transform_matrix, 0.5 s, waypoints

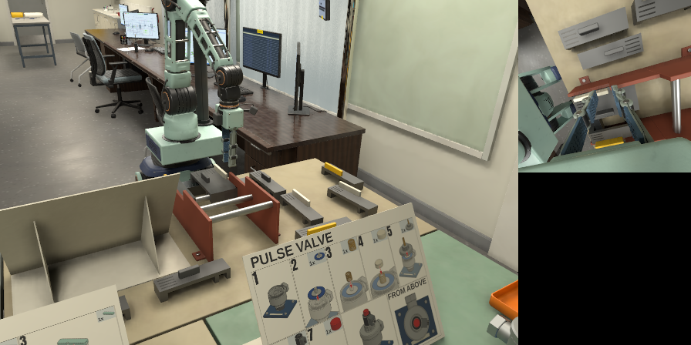R 329 63 1000, -2 0 -100, 100 -2 -2, 34. Base. Camera 1519 -496 1557, -79 45 -42, 49 87 2
matrix: 0.018 1.000 -0.020 0.329 1.000 -0.018 -0.003 0.063 -0.004 -0.020 -1.000 1.000; gripper: 0.034
base: 0.000 0.000 0.000

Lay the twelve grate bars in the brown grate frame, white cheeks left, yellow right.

matrix: -0.536 0.841 0.068 0.338 0.843 0.538 -0.006 0.094 -0.042 0.054 -0.998 0.991
